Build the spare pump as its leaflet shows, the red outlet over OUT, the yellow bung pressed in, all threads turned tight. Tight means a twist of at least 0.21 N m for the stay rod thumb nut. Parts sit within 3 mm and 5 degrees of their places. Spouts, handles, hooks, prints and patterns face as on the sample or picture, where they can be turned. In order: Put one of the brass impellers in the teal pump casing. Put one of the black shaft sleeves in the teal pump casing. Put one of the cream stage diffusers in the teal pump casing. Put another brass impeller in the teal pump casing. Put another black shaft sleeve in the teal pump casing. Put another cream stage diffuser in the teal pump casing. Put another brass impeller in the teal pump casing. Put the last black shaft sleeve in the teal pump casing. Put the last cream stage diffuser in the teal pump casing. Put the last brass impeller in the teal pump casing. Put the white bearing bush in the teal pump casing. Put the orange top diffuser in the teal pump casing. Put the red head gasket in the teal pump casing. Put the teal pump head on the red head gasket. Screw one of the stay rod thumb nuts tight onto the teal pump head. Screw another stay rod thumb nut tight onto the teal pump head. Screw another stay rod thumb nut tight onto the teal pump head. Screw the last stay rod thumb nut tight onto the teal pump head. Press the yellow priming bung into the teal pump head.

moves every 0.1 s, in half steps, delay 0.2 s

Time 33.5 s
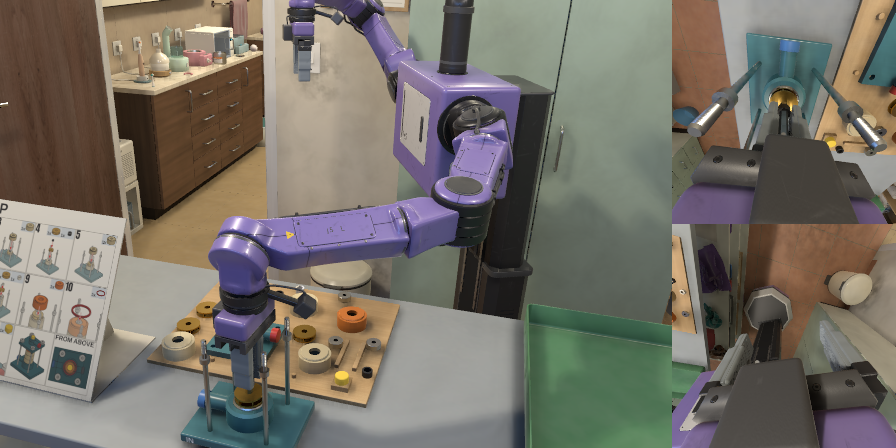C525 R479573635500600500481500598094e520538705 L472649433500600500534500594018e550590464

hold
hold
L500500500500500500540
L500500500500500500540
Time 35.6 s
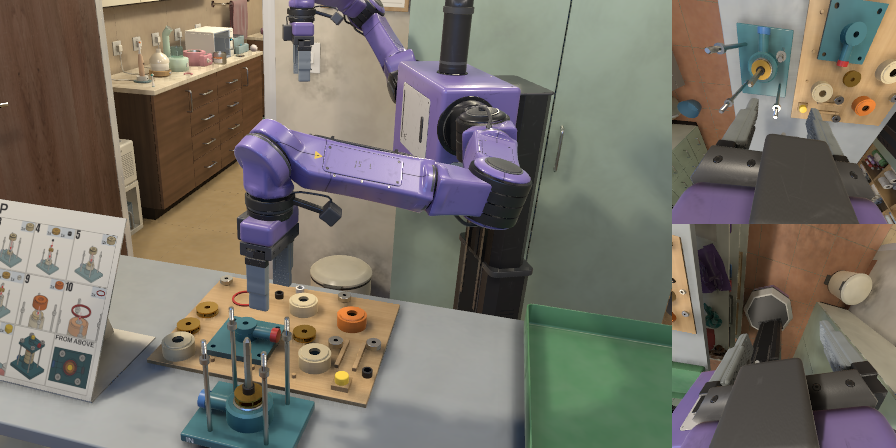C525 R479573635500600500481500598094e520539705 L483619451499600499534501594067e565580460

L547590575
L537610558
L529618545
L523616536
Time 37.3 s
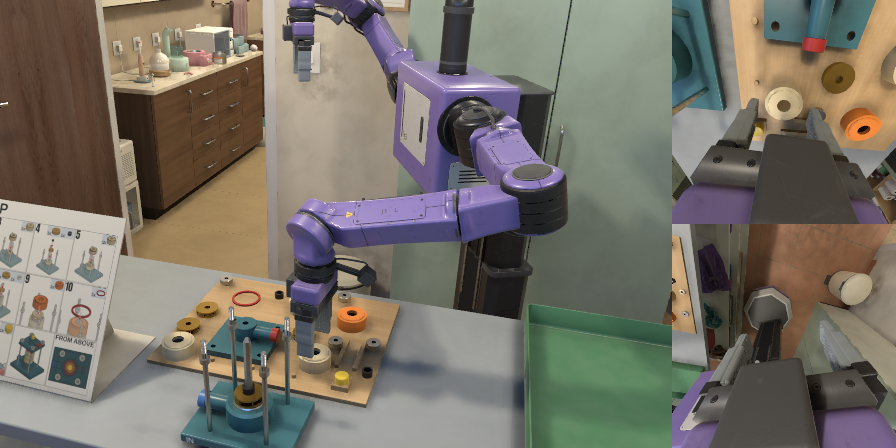C525 R479573635500600500481500598094e520539705 L495658470500600500534500594067e576583460

L501528498
hold
L500508500
hold
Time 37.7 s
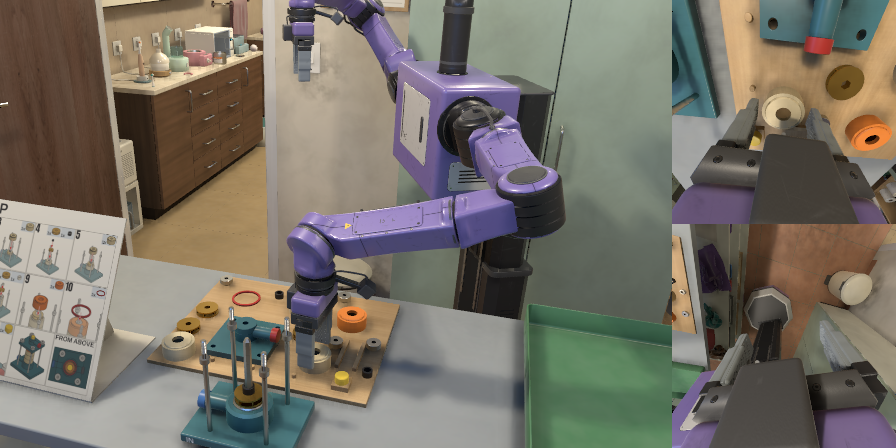C525 R479573635500600500481500598094e520539705 L496663470500600500534500594067e575584460

hold
hold
L500498500500500500483
hold
hold
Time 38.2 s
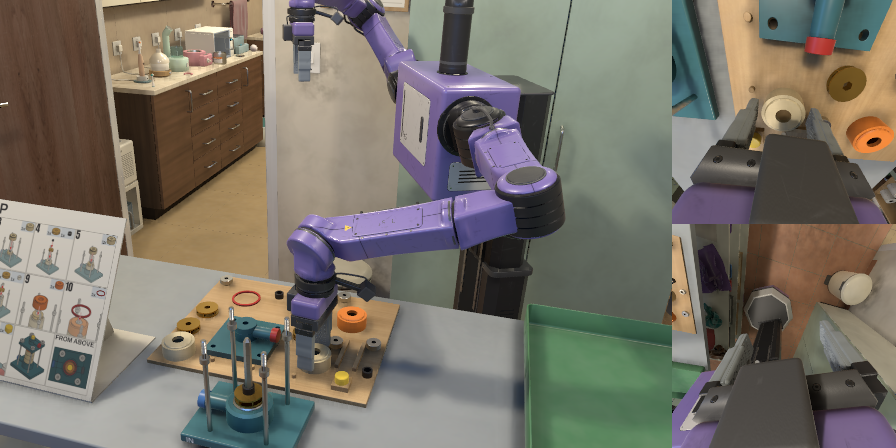C525 R479573635500600500481500598094e520539705 L495664470500600500534500594067e575584460

L500500500
L500496500
L500470500500500500493
L500436500
L496404495
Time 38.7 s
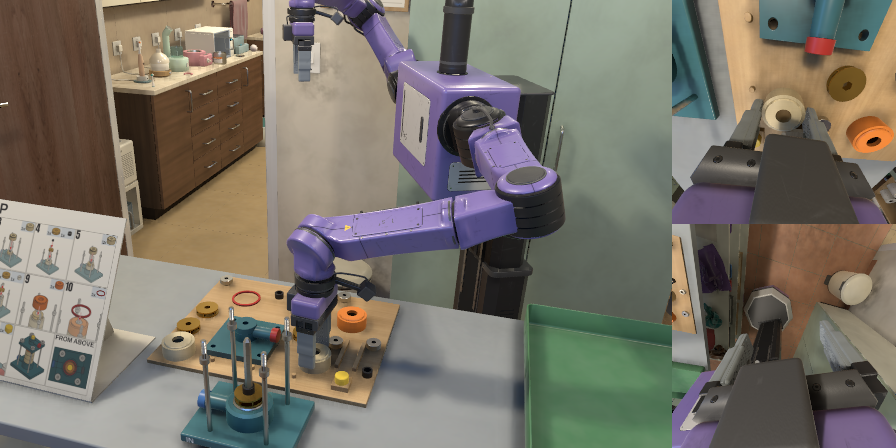C525 R479573635500600500481500598094e520539705 L495663470500600500534500594057e575584460

L493386490
L486380478
L481378469
L477380464
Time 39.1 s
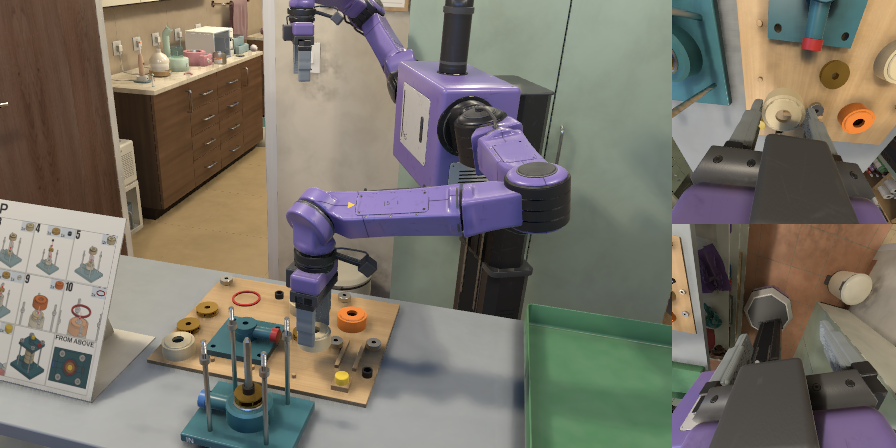C525 R479573635500600500481500598094e520539705 L495646469500600500534500594057e578581460

L473384459
Re498500499 L466392451e456500500
L458406438
L448440421
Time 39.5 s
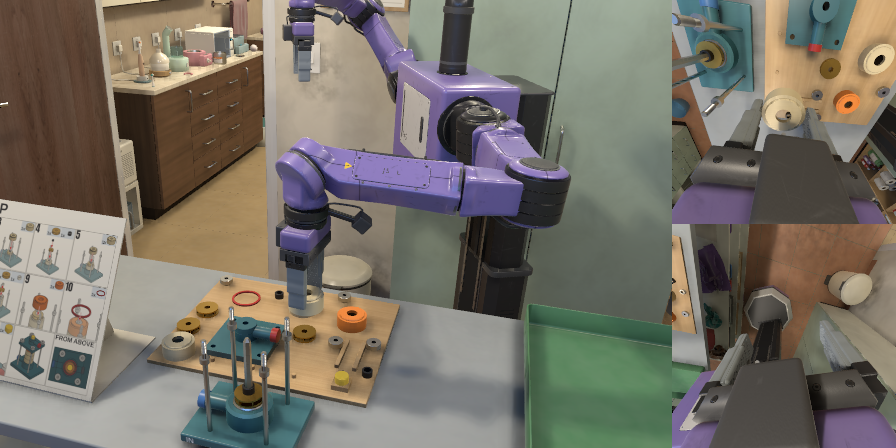C525 R479573635500600500481500598094e520539705 L490625462500600500534500594057e573580460

L437470406
L434494401
L435504402
L448518421
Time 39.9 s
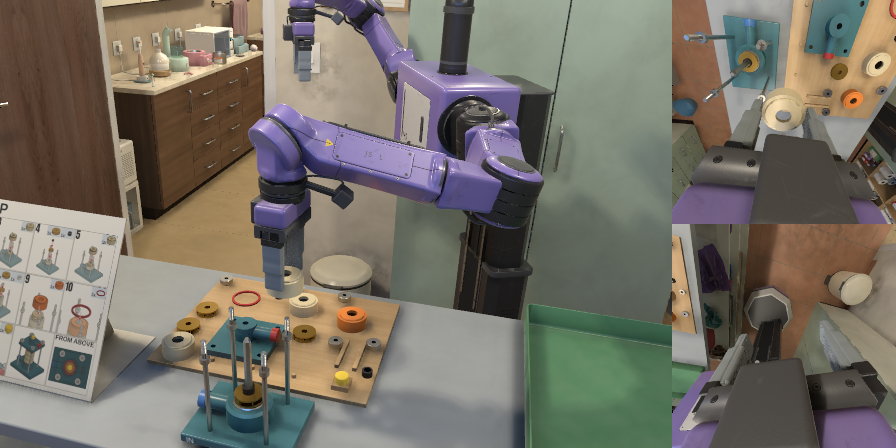C525 R479573635500600500481500598094e520539705 L481615448500600501534499594057e559580461

L463526442
L479524468
hold
hold
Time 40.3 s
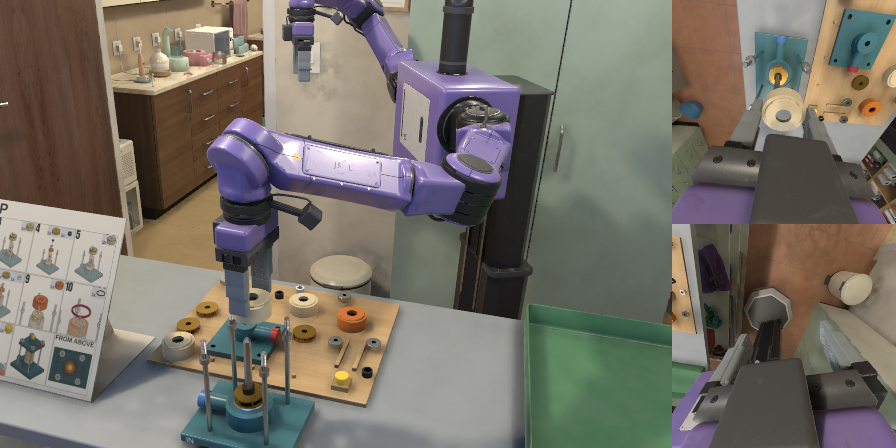C525 R479573635500600500481500598094e520539705 L473618435501600501534499594057e548581464

hold
hold
L500518500
L501538498
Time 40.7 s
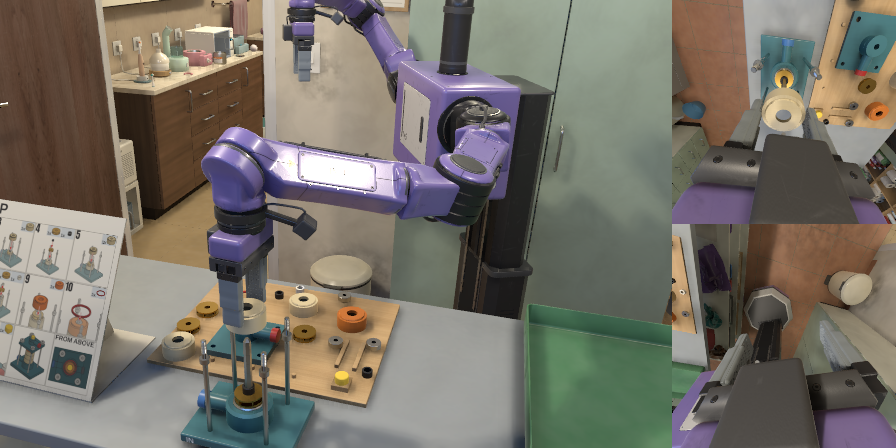C525 R479573635500600500481500598094e520539705 L472619434500600500534500594057e548581464

L501558498e508522499
L501568498e508526499
L500572500e506528499
L500572500
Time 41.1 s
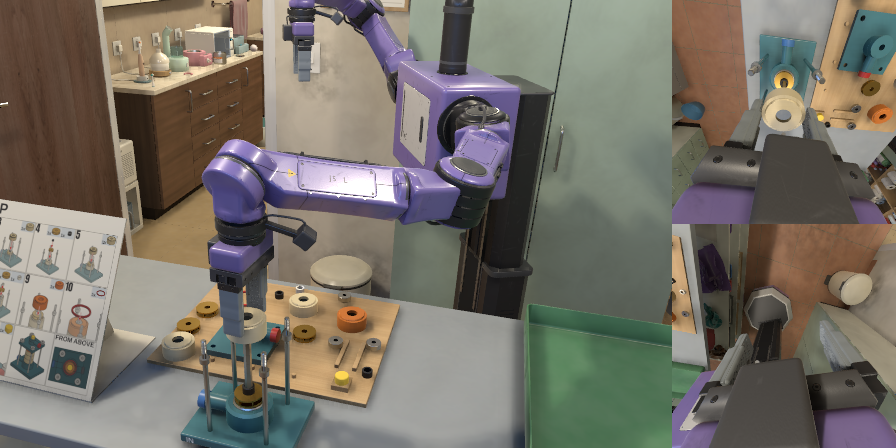C525 R479573635500600500481500598094e520538705 L472626434500600500534500594057e549584464

L500572500
L500570500
L500562500
L500552500
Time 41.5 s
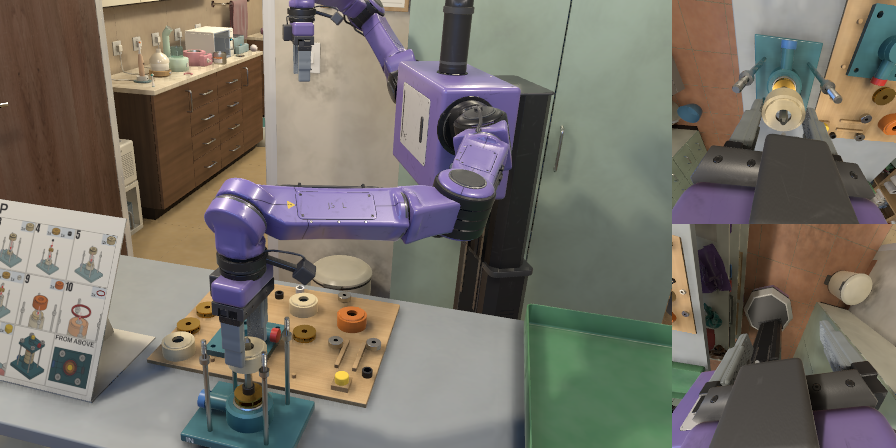C525 R479573635500600500481500598094e520539705 L472639433500600500534500594057e550588464

L500538500
L500530500
L502520501
L502516501
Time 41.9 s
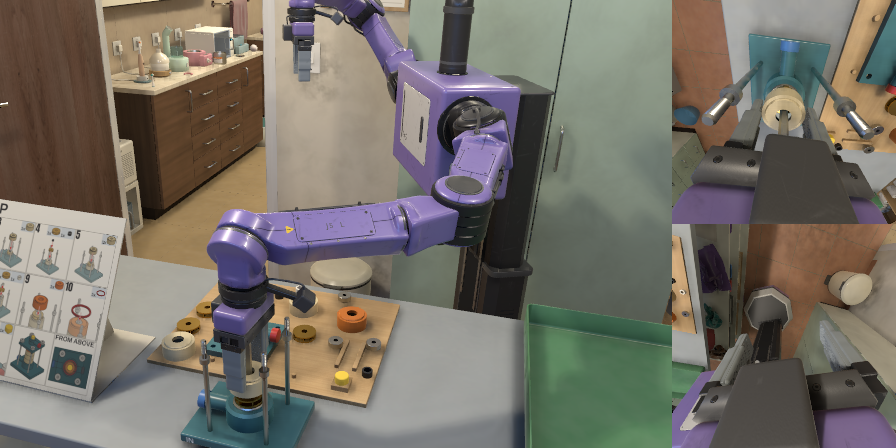C525 R479573635500600500481500598094e520539705 L472648433500600500534500594057e550590464

hold
L500504500
hold
hold
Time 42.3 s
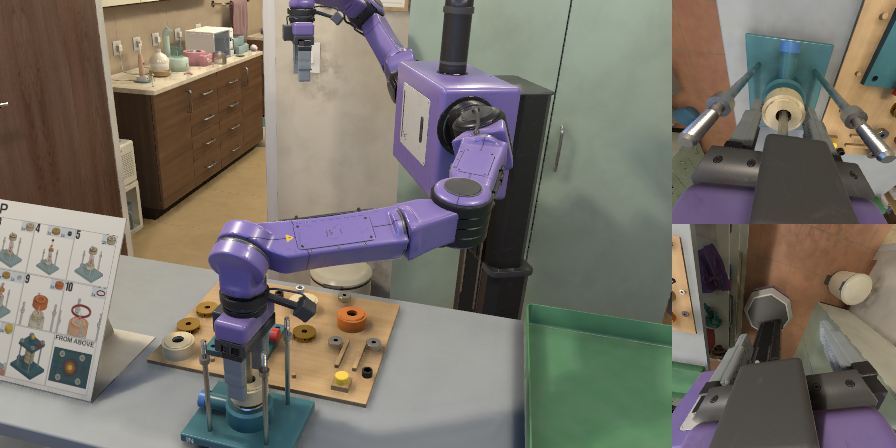C525 R479573635500600500481500598094e520539705 L472650433500600500534500594057e550591464

hold
L500500500500500500510
hold
hold
hold
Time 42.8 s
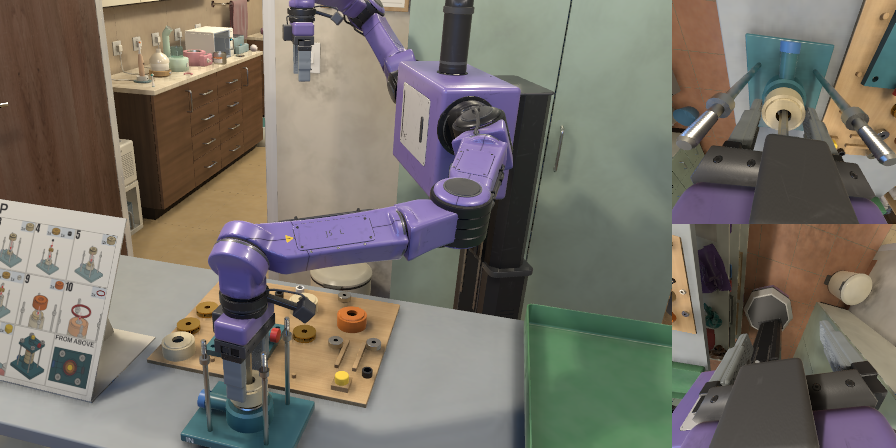C525 R479573635500600500481500598094e520539705 L472650433500600500534500594067e550591464

L500482500
L500452500
L500416500e504482498
L502390501
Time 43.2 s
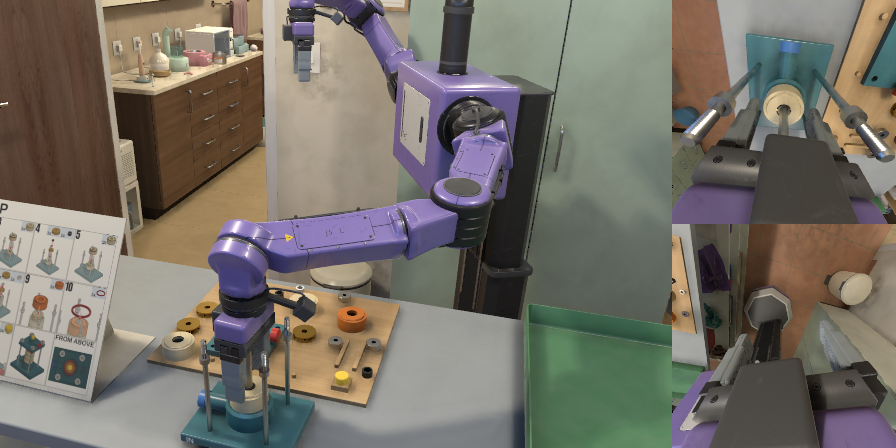C525 R479573635500600500481500598094e520539705 L472648433500600500534500594067e550590464

L503378507
L504376515
L511398540500506500500
L523436574500516500500
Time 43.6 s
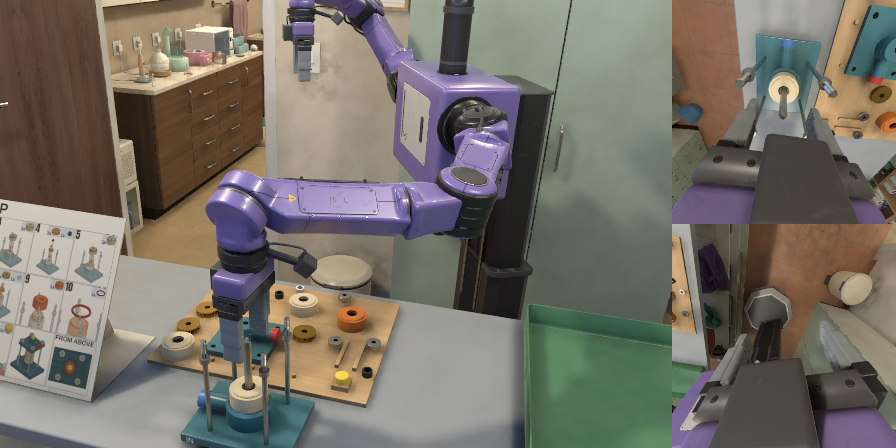C525 R479573635500600500481500598094e520539705 L472627434500600500534500594067e550584463

L534474603500524500500
L540498620501526498500e557502489
L540516622501526498500
L538532618501526498500
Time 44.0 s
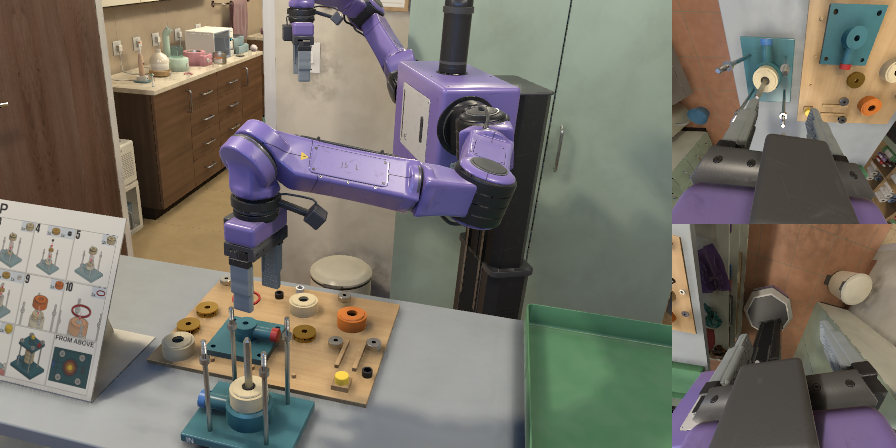C525 R479573635500600500481500598094e520539705 L477619450499600499544501590067e559581461

L534552613501526498500
L533572605504526498500
L532584597504526498500
L529590593503526500500
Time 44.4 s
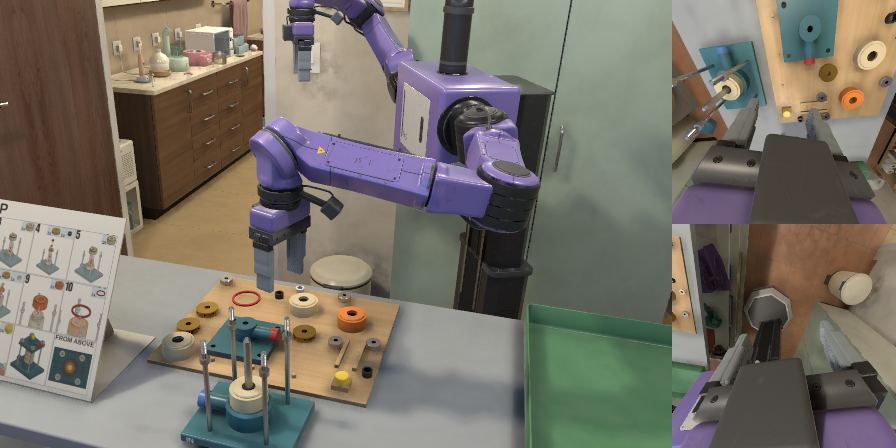C525 R479573635500600500481500598094e520539705 L483627470500600499558501582067e566582460

L529592587501524498500
L526592583500524500500
L521588567500522500500
L514582542502520501500
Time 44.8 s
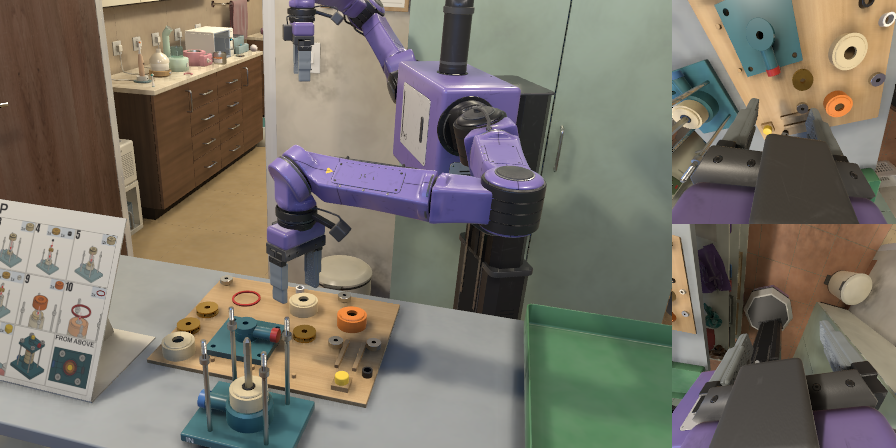C525 R479573635500600500481500598094e520539705 L488643485500600499570500572067e568584460

L506564519503514500500
hold
L500512500
hold
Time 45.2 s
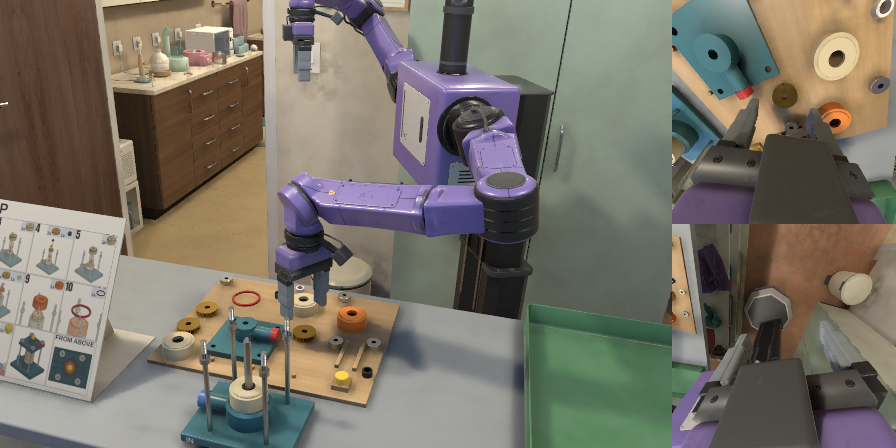C525 R479573635500600500481500598094e520539705 L490655491500600500576500565067e567587460

hold
hold
L502516501500500500487e502512501
L503534500
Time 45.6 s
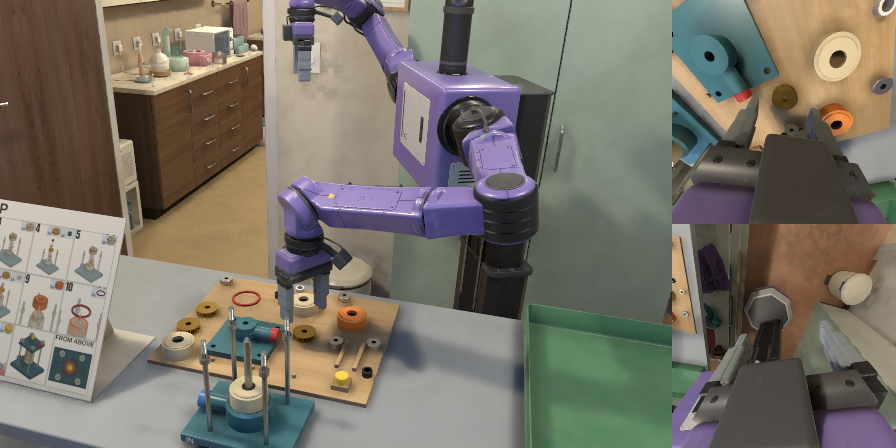C525 R479573635500600500481500598094e520539705 L490655491500600500576500565067e567587460

L503548500
L502548501
L502544501
L500538500
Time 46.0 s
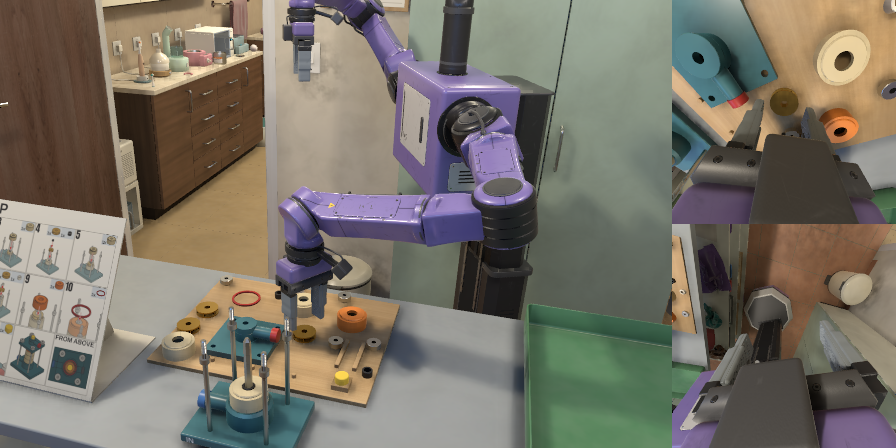C525 R479573635500600500481500598094e520539705 L490662491500600500576499565054e566589461

L500524500
hold
hold
hold
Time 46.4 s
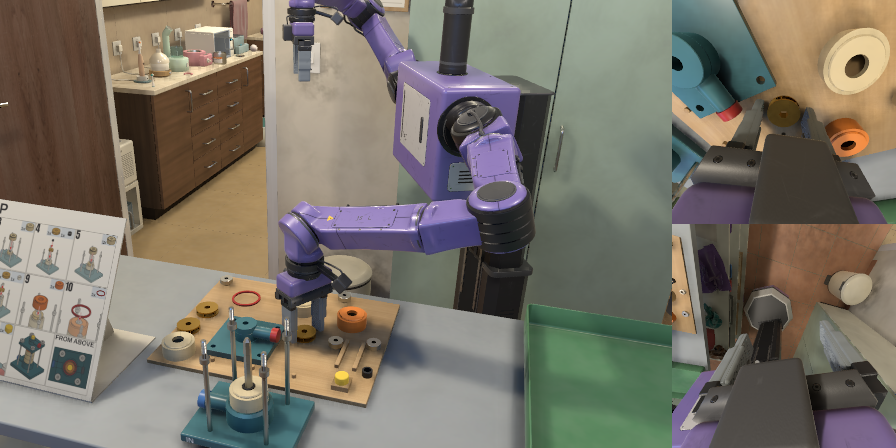C525 R479573635500600500481500598094e520539705 L490667491500600500576500565054e565590461

L500500500500500500483
hold
hold
hold
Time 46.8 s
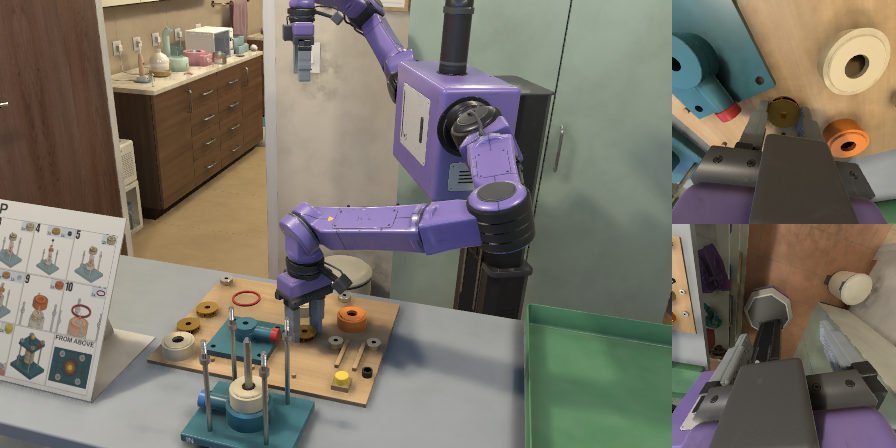C525 R479573635500600500481500598094e520539705 L490667491500600500576500565043e565590461

L500494500499500502493
L500470500
L500438497
L497408490500498500500
L494390478501496498500
L486390458501488498500
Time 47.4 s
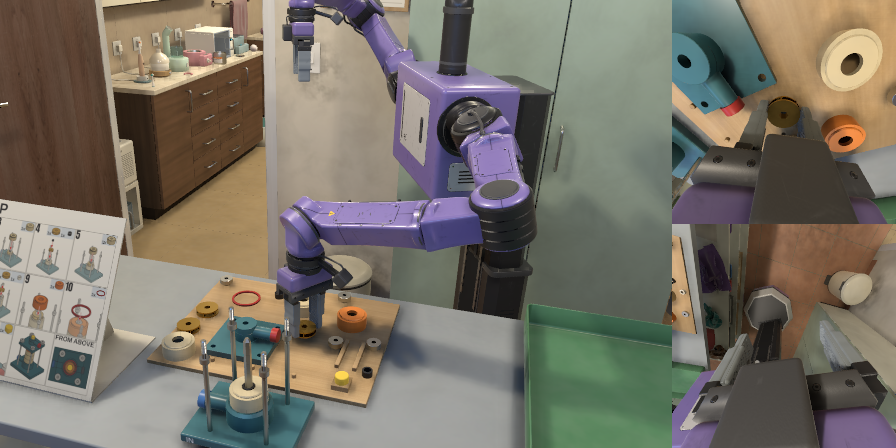C525 R479573635500600500481500598094e520539705 L490660491499600500576501565043e567588460

L480396439501482498500
L475404425500480500500
L474406420500478500500
L475406418498478499500
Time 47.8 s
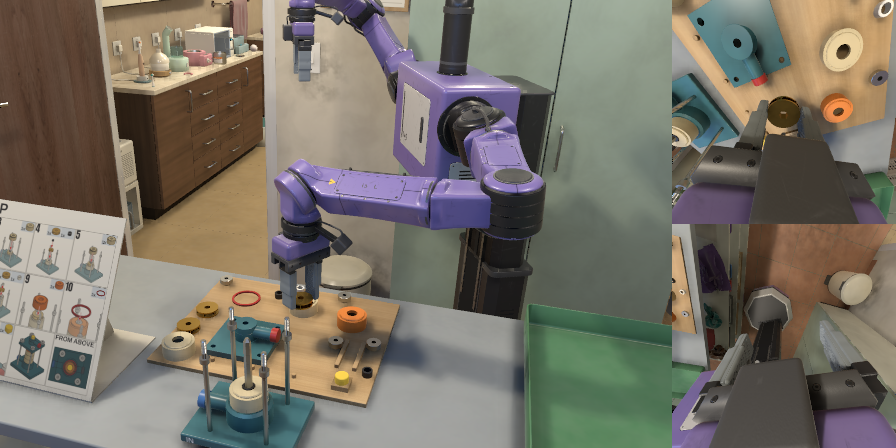C525 R479573635500600500481500598094e520539705 L487641483500600500571500570043e568584460

L475410418498478499500e478494504
L471420413500478500500e469498505
L470434405499478502500
L465460394499478502500
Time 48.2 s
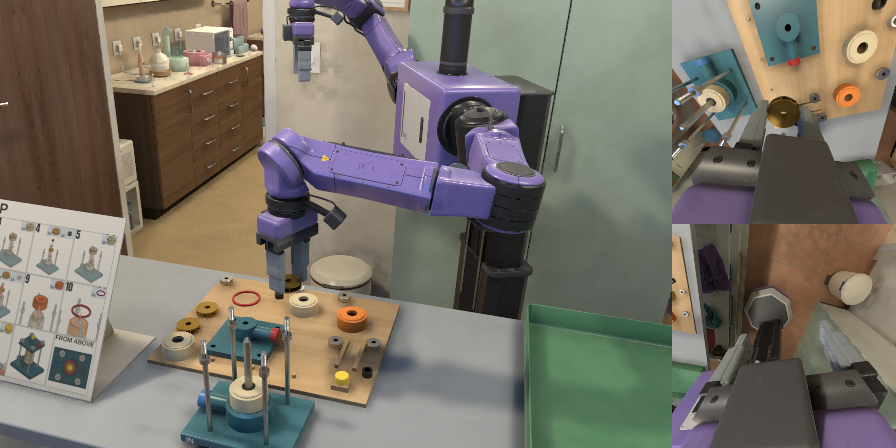C525 R479573635500600500481500598094e520539705 L483625468500600500561500579043e565582460

L466482387497478500500
L464498386498478499500
L467506392498478499500
L473516411497482500500
